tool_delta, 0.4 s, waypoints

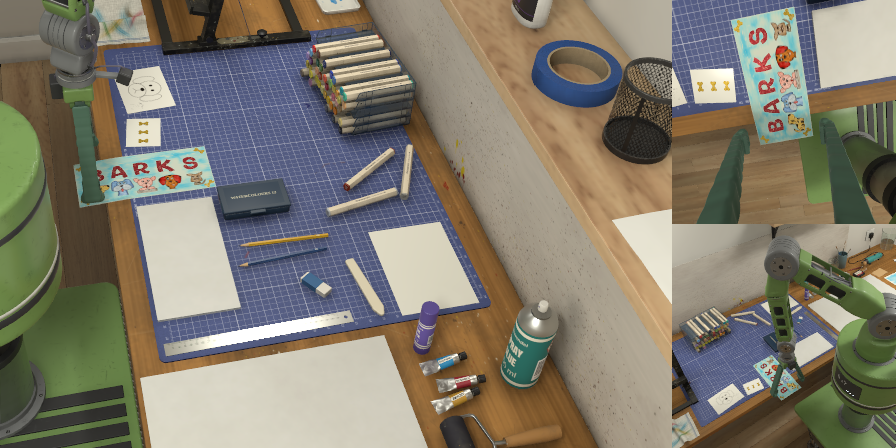R -380 1268 1375, 0 100 0, 24 0 -97, 140. Camera 1306, 6 71 70, 100 -8 0

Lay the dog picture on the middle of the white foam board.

R497500500500500497500
